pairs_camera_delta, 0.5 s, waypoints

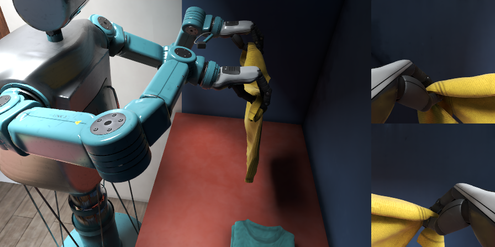R 186 -52 733, 60 68 43, 79 -40 -47, 0, tips 17 39 124, 21 53 126, 3 47 125. L 229 -231 954, 65 65 39, -74 44 50, 0, tips 19 -43 122, 23 -55 127, 6 -47 124. Base. Camera 886, 1 -78 -63

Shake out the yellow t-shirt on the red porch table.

R: position x=+0 y=+0 z=+0 rotation rx=+0.0 ry=-0.5 rz=-0.6 thumb thumb_x=+4 thumb_y=+38 thumb_z=-20 index index_x=-3 index_y=-30 index_z=-16 middle middle_x=+3 middle_y=-11 middle_z=-7 | L: position x=+0 y=+0 z=+1 thumb thumb_x=+2 thumb_y=-32 thumb_z=-18 index index_x=-5 index_y=+31 index_z=-16 middle middle_x=-1 middle_y=+10 middle_z=-6 | base forward=+0 left=+0 turn_left=+0.0
